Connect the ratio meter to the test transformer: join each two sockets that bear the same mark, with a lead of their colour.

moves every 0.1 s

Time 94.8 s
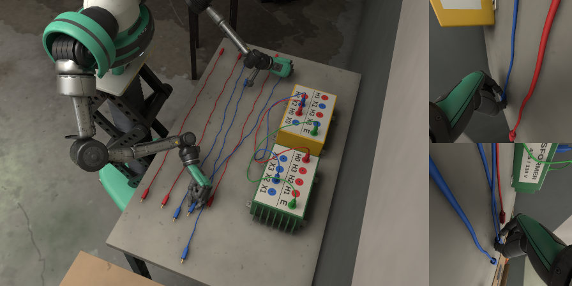C554 R489798398465560428590500455001t515536624i516559625m506544572r490540563l479539557e412736409 L587797561541560569414500551001t515466624i516442625m507457572r490460564l479461558e491731595

R500499500t501515495i502486495m500500497r500500497l501501498 L499498500t501491498i501508498m500500497r500500497l501500497
R500494502501500500500m500500497l501501498 L499492497498498499500t501495499i501504499m500500497r500500497
R502488504502500499500m500500497r500500497l500500498 L498484494496496498500m500500497r500500497l500500498
R504481506505501496500 L497476489492494497500m500500497r500499497l500499498
R507475508507502494500t502514495m500500497r500501497l500500498 L497471485489492497500m500500497
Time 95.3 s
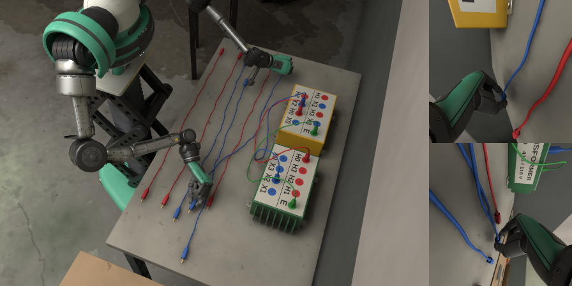C554 R490795399465562430590500455001t515536624i516559625m506544568r490540560l479540554e412735408 L587792559539562567412504548002t515466624i516441625m507456568r490460560l479461554e491731596

R510470509509502493500 L498468481487490496500e504498498
R514467510511502492500m500500497r500501498l500501498 L498468479486489496500
R517467510512502492500e504492493 L498469478485488496500m500499499r499499499l500499499
R519468510512502492500m500501498r499501499 L498470476485488496500
R520469509512502492500 L499471475486488495500
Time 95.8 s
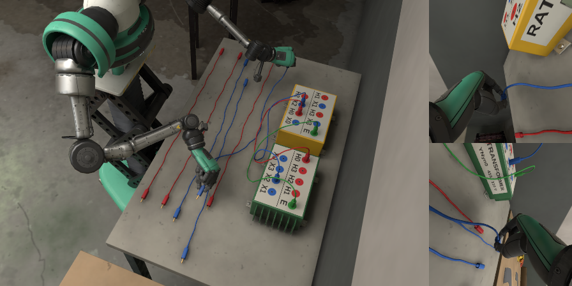C554 R498777405474580446587496452001t515536624i516559625m506544564r490541557l478541552e413732404 L585775547532577555405521525002t515466624i516441625m507456565r490459558l479459553e493731593

R522470509512502491500m500501499r500501499l500501499 L499473474486489495500
R523472508511502491500 L499474473486489496500
R525473509511502491500 L499474472486489496500
R526474509512503491500 L499475471486489495500
R526475508512503491500 L499477471486489495500
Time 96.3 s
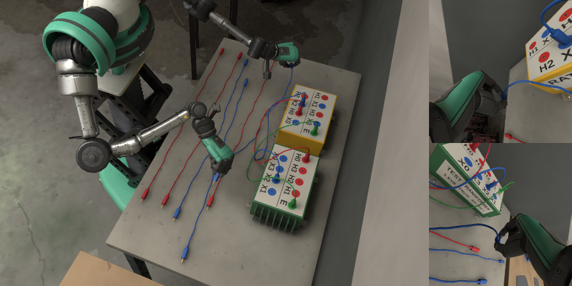C554 R511763411486593465584493447002t515536624i516559625m506545563r490542556l478542551e419732406 L584762532529587539405532498002t515466624i516441625m507455565r490459558l478459552e495735582

R527476508512502491500 L499478470486489496500e508502473
R528477509511502491500 L500479469485489496500
R529478509511502492500 L499480468485489495500
R529479508512502491500e520498506 L499481468486489495500
R529481508512502491500 L499482469486489495500
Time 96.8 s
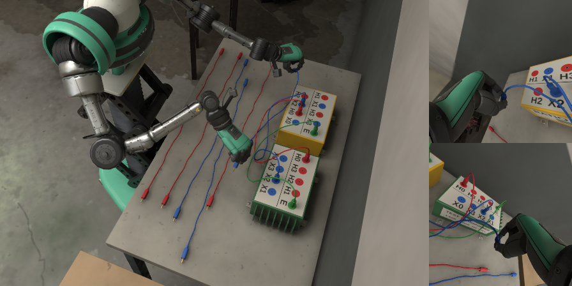C554 R526751416500599486581492442002t515536624i516559625m506545563r490542556l478542551e429732409 L583751515530593520411535470002t515466624i516441625m507455565r490459558l478459552e498736566

R530482509511502491500 L499482468486489496500
R531483510511502491500 L498484467485489496500
R531484510512502491500 L498485466485489495500
R532487510512502491500 L498488466486488495500
R532489510512502491500 L498489465486489495500
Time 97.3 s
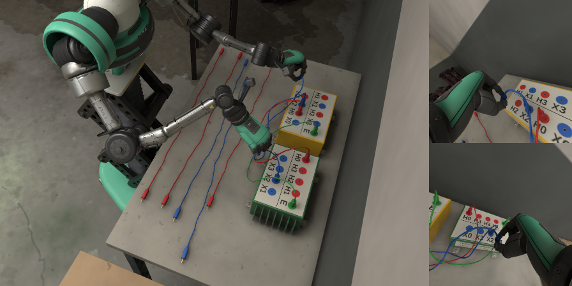C554 R543743422516599507577492437002t515536624i516559625m506545563r490542556l478542551e440732415 L583743497536593502423530443002t515466624i516441625m507455565r490459558l478459552e499734548

R533492511511502491500 L498491465485489496500e500490469
R533496511511502491500 L498495465485489496500e500488471
R532503511511502490500 L498500465485489495500e501486475
R529513510512502490500 L497507466485489495500t501494498i500506498r500499500e502486480
R521525508512503491500 L497518472485489496500t501495498i500505498e502489486
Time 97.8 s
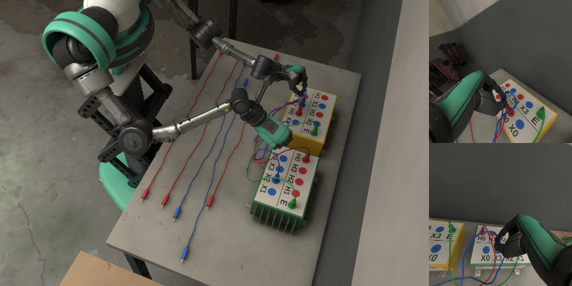C554 R561743428532591527574494433002t515536624i516559625m506545563r490542556l478542551e448732423 L582742478544588485439518423002t515466624i516441625m507455565r490458558l478459552e499727534

R513533505511503491500 L497527479485489496500t501494498i500506498e501494492
R505534501510502492500 L498532488486490496500e501499499
R501531500508502493500 L498533495487491496500t501493498i501507498m500500499r500500499e501502503
R499524500506502495500 L499528499490493497500t501491498i501508497m500500498l500500499e501502505
R499516500503501497500 L499522501493495498500t502490497i502510497r500499498e502501504
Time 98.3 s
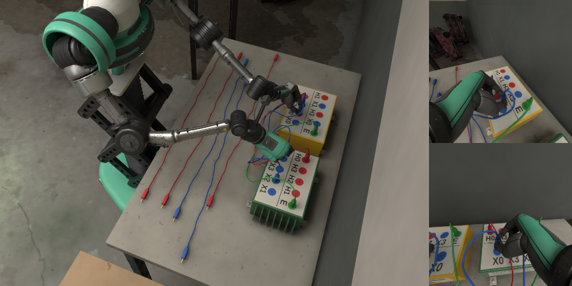C554 R565758430544581540571496429002t515536624i516559625m506545563r490542556l478542551e443739427 L581758471554580474454502411002t515466624i516441625m507455564r490458557l478459552e499726533

R499509500 L500512501t501491497i501508497
L500504500t500495499i501505499
Lm500500501r500500501
Ll500500501
Lt501494498i501506498
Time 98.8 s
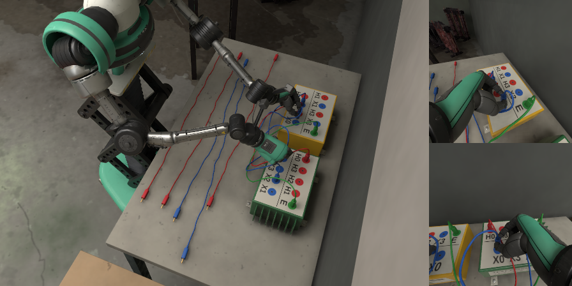C554 R565760430545580540571496429002t515536624i516559625m506545563r490542556l478542551e442740428 L581761471555579473456500410002t515466624i516441625m507455564r490457557l478459552e500726534

hold
hold
R500503500502500500500 L499503500499500499500
R501506501 L498506500498500499500
R500508501502500500500 L499508500498500499500
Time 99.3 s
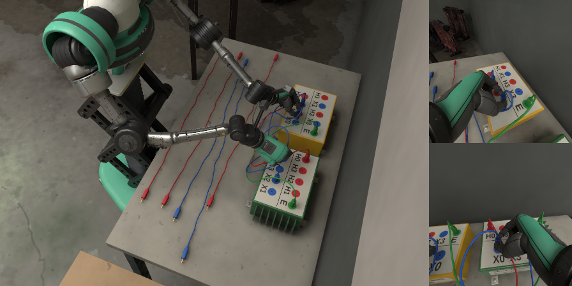C554 R565762430545579541571497429002t515536624i516559625m506545563r490542556l478542551e442740428 L581762471556578472456499410002t515466624i516441625m507455564r490457557l478459552e499727534

R500508501 L500508500498500499500
R500508500 L500507500
R500507500 L499506500
R500506500 L500505500
R500505500 L500505500
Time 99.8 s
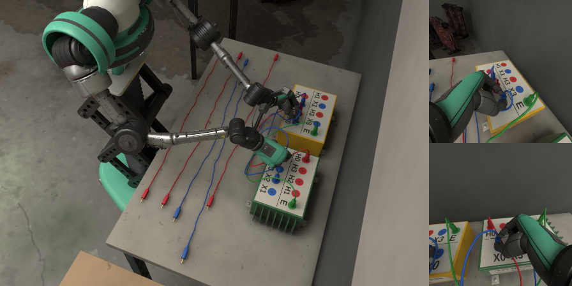C554 R565765430545579542571498429001t515536624i516559625m506545563r490542556l478542551e441740428 L581765471557577471456498410002t515466624i516441625m507455564r490457557l478459552e498728534

Lt500492498i500508498l501500500
Lt500491498i501509498r500500499
Lt500489497i501510497m500500499l500500499
Lt501488497i502512496
R500504500t501518493i503482493 Lt501482494i503517493
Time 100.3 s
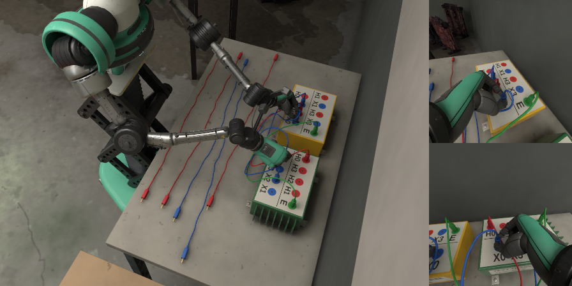C554 R565765430545579542571497429001t515536624i516559625m506545563r490542556l478542551e441740429 L581765471557577470456498410001t516465624i516442625m507455564r490457557l478459551e498728534

R500505500t503530486i506470485m500499501r499500501l501500501 L501505500t503470487i506528486m499500501l501500500
R500508499t505538479i508462478 L501507500t505461479i508537478m499500500
R500511499t505538479m500500499r500501500 L501510499i508537478
R500513500t505538479i508462477 L501512499t505461479e502497499
R500513500l500500499 L501512498i508537477m500500499e503496499
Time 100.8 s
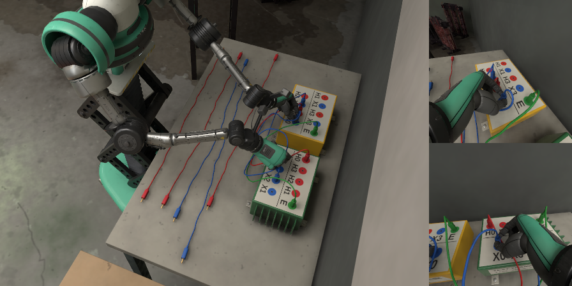C554 R565767430546578542571497429000t516538624i516559625m507545563r490543557l479542552e441741429 L581767470557577470456498410000t516464624i516442625m506455564r490457557l479459551e498728534

R499516500t505538479 L501514499i508538477r500499499l500500499e502498499
R500518500 L501516499e500500498
R500519500 L501517499
R501519501 L502517499
hold
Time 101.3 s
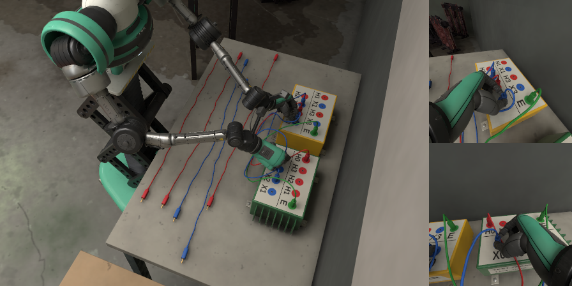C554 R565768430547578542570496429000t517538624i516559625m507545562r490543556l478542551e441741429 L581769470558576470456498410000t517463624i517442625m506455563r490457556l478459551e499727534

hold
R501515500
R501514500 L502512499
R501509500 L502507499
R501504499 L501502500
R501501499 L501499500
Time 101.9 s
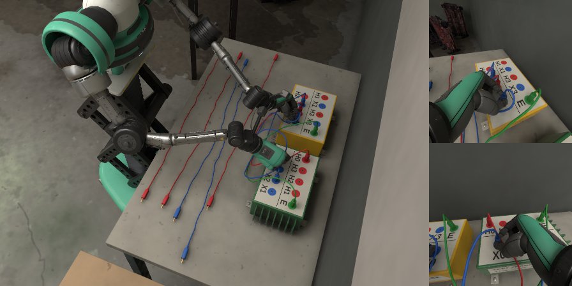C554 R565768430546578542570497429000t516538624i516559625m507545562r490543556l478542551e441741429 L581768471557577470456498410000t516464624i516442625m506455563r490457556l478459551e499727534

R501498499501500502500 L501496500
R501498499
Lt504467484i507533483m500499499l500499500
R500498499 L500497500i506532483
Lt505464482i508536480
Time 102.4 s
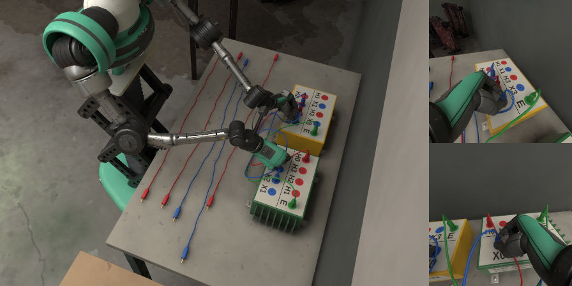C554 R565768430544579542571498429000t515537624i516559625m507545562r490543556l478542551e441741429 L581768471556577471456498410001t515464624i516442625m506454562r490456556l478458551e499727535

Rt505538480 Lt505462481i508537479m500500501
R500499499t503528487i505470485m500500502r500499502l500499501 L500499500t504471487i506528486m500501503r500501502l501501502
R500500499t501509496i502489496m500499507r500496504l501498506 L500501500t502491496i502509495m500503505r500502506l501501503
Rt500494500i499504500m500497508r500498508l501498505 Lt501505500i500495500m500501507l501503506
R499498500t499492500i498506500m500499508r500499507 L499499501t500507500i499494500l501502506
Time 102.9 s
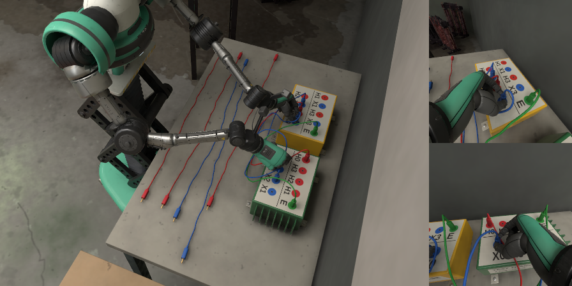C554 R565768430544579542571498429003t515533624i516560625m507543570r490540562l479539556e441741429 L581768470556577470456498410003t515466624i516439625m506457568r490458561l479460555e499727534

R497493498t500493500i498506500r500500506l500500502 L495492503t500507501i499494501m500500503r500500502l500501505
R494488494m500501503r500500504 L491484507501500500500i499496500m500500502r500500502l500500503
R488481489499499501500t500499500i500501500r499500503l500500502 L485475512504502502500t501501500i500499500m500500502
R483474484497499502500l500500502 L482470517508505503500t500499500m500500502r500500502
R478472480493498504500l500500503 L482473520511508505500t500499500m500500502e509500527
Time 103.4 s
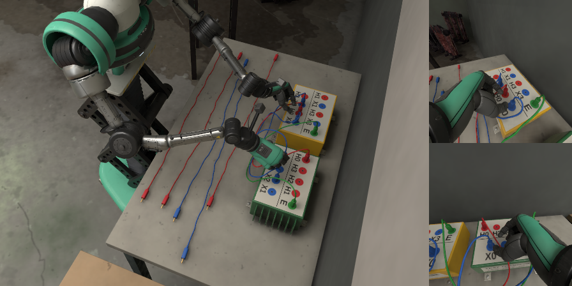C554 R560759424543581540571497430011t515528624i515565625m507544574r490540568l478539558e438740425 L575757476553581474452503413010t515471624i515435625m506456572r490459564l479461559e501729542

R475475477489496507500t500501500r500500499e489489474 L484479522514510506500m500500502
R473479475487495509500 L486484524516511507500m500500502r500501501
R471483474486496509500 L486488525516511507500
R470487474486496508500l501500500 L486491527516511507500
R469491474487496509500r500500499 L486494528515511507500r500501501
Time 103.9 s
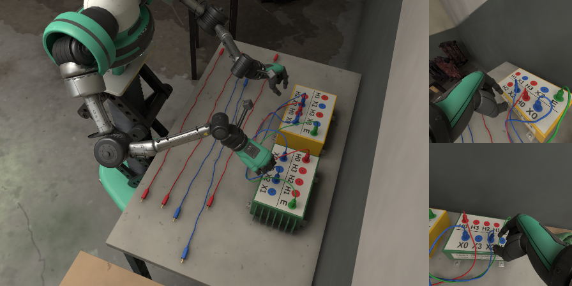C554 R546750412529593523576492435010t515529624i515565625m507544574r490540567l479539560e431735413 L567750489541590487436518425010t515471625i515435625m506457574r490459565l479461559e505728556

R469494473487496509500 L486497528515511507500
R469497473487496509500 L486500528515511507500
R469501473487496509500 L487503528516511507500
R469503473486496509500 L487505528516511507500
R470505473486496508500 L487506528515511507500e501492527
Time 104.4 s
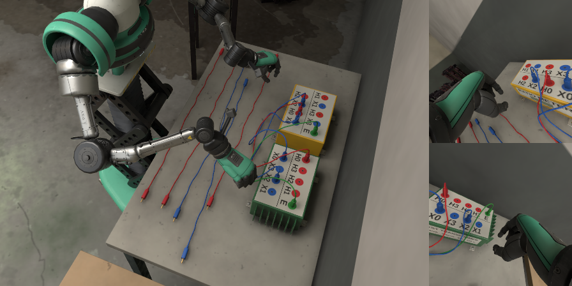C554 R527750395512599498582489444010t515529624i515565625m507544574r490540566l479539560e420729403 L559751506527596508419528449010t515471625i515435625m506457574r490460566l479461559e506727570

R469507473487496508500 L487508527515511507500
R469508474487496509500 L488510527515511506500
R470511474486496509500 L488513526515511506500
R471513475486496509500 L488515525515510507500
R471515475487496509500 L488516525515510507500
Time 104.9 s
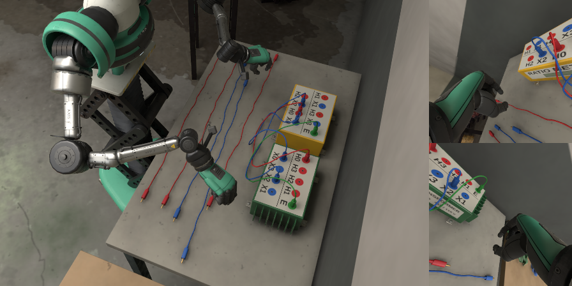C554 R510756380497597474588490453010t515529624i515565625m507544574r490540566l479539560e407722397 L552757520520593530408528474010t515471625i515435625m506457574r490460566l479461559e505723583

R471517475487496509500e477482490 L488518524515511507500
R471519476487496508500 L488519523515511506500
R472521477486496508500 L488521521515511506500
R473523478486496508500 L489523520515511507500
R475527478486496509500 L490526519515511507500
